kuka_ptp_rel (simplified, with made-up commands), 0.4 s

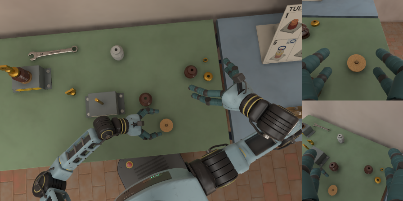R joints -9 69 79 141 -73 102 -59, 317 -333 423, 77 19 -61, 19 -98 -7, 112, tips 19 -66 131, 19 66 131, -19 66 131, -19 -66 131. L joints 43 24 -67 114 -96 58 -131, 287 -138 121, -29 -79 -53, -94 35 -1, 73, tips 19 45 131, 19 -45 131, -19 -45 131, -19 45 131. Torso joints 695. Base. Camera 257 -105 1127, 12 -6 -99, -46 -89 0

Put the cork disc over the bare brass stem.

R: PTP_REL {A1 -0.02, A2 0.11, A3 -0.04, A4 0.04, A5 0.00, A6 -0.07, A7 0.11}
L: PTP_REL {A1 -2.42, A2 -3.85, A3 -3.82, A4 -4.27, A5 -3.48, A6 -3.23, A7 -1.27}
L: GRIP(73.4)
